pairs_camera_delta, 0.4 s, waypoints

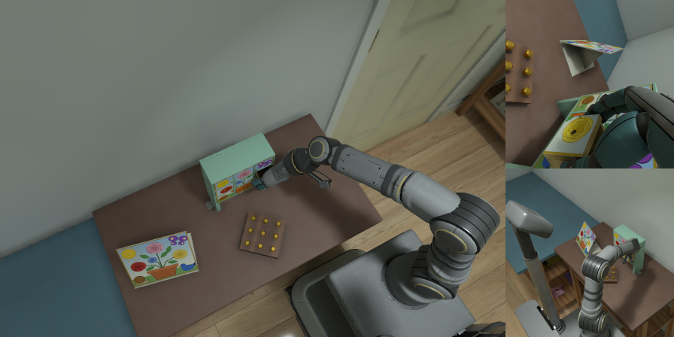R 41 30 1011, -19 8 98, -89 41 -20, 48, tips 13 8 105, 20 68 105, 6 68 105. Base. Camera 1098, 2 -41 -91

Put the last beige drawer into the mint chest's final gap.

position x=-5 y=-9 z=+4 rotation rx=+0.1 ry=-0.1 rz=+0.1 grip=+3 thumb thumb_x=+0 thumb_y=-1 thumb_z=+0 index index_x=+0 index_y=+2 index_z=+0 middle middle_x=+0 middle_y=+1 middle_z=+0
